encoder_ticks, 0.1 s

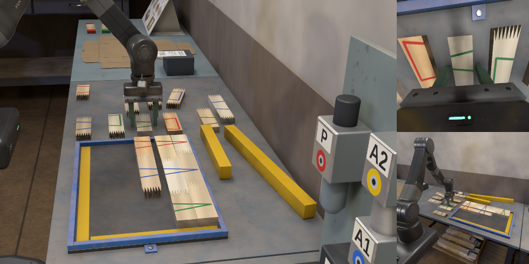R joints -11 48 92 0 39 101, 543 24 19, 0 0 -100, -100 1 0, 57. Torso joints 501. Base. Camera 447 -1388 619, 17 90 -41, 98 -17 2
1928,2599,3098,2047,2496,3202,57,501,0,0,2048

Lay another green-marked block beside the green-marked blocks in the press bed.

1927,2598,3100,2045,2492,3203,22,500,0,0,2048
